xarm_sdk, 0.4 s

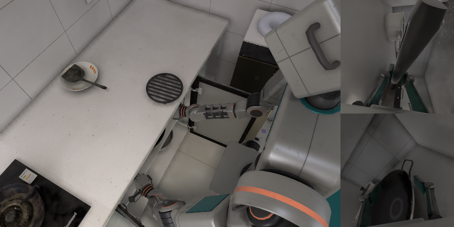R 715 -145 132, 95 16 -27, -2 -82 -57, 100. L 674 227 104, 93 -32 -16, 8 -25 97, 22. Camera 241 464 1333, 26 -44 -86, -88 -47 -3
right.set_servo_cartesian([714.6, -145.3, 131.7, -115.2, -50.6, -60.2])
right.set_gripper_position(590)
left.set_servo_cartesian([674.4, 227.2, 103.8, 99.5, -11.9, 69.0])
left.set_gripper_position(131)

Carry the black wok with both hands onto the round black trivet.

right.set_servo_cartesian([726.7, -150.3, 78.6, -131.2, -44.6, -48.6])
left.set_servo_cartesian([674.2, 227.5, 104.7, 99.4, -11.9, 69.1])
left.set_gripper_position(0)
